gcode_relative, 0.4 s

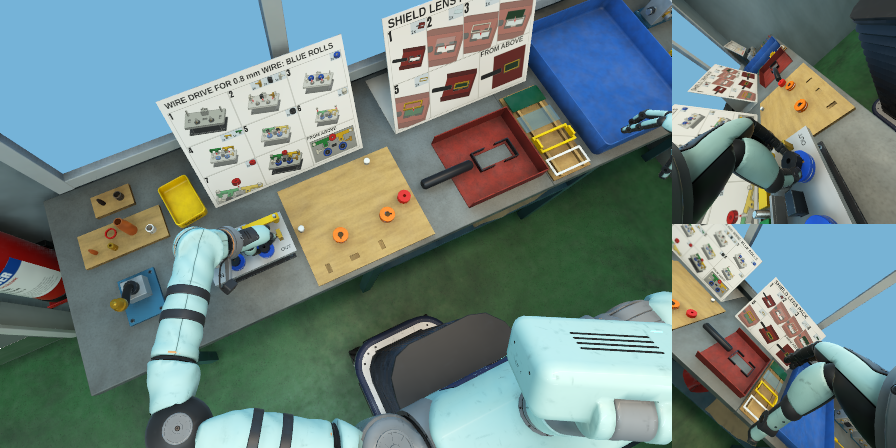R 321 -392 347, 0 0 -100, 100 0 0, 81, tips 13 -10 103, 18 89 104, 3 89 105. L 512 294 104, 0 1 -100, -24 97 1, 9, tips 13 -25 104, 12 -56 105, 5 -37 53. Base. Camera 243 240 966, 28 -13 -95, -42 -91 0

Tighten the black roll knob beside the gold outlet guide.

T1 G91 G1 X-0.1 Y0.0 Z0.0
T2 G91 G1 X0.1 Y0.4 Z0.4 A-0.3 B-0.1 C-18.4 S10.5
T2 M100 (thumb) -0.4 15.3 4.6
T2 M100 (index) -2.4 -16.8 4.9
